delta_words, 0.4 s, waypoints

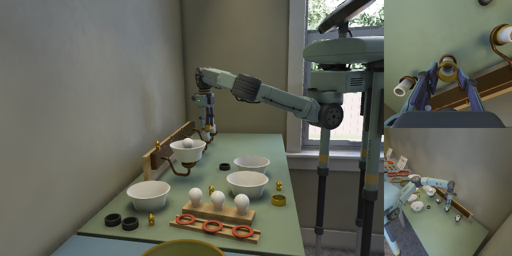R 59 291 1454, 0 100 0, -68 0 -73, 45. Base. Camera 454, -1 21 98, 100 5 0

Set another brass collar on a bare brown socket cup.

R left 2 down 2 away 3 tipaway 0 close 5 B500500500
